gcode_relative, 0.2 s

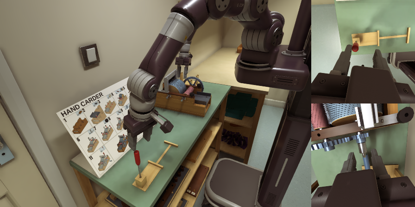R 505 -71 154, -3 25 -97, 100 8 -1, 36. L 311 628 196, 24 -6 -97, -22 -97 0, 50. Base. Camera -5 954 581, 52 -71 -48, -83 -56 -7

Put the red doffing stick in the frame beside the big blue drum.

T2 G91 G1 X-6.7 Y16.7 Z-8.0 A0.1 B0.0 C2.6 S49.6
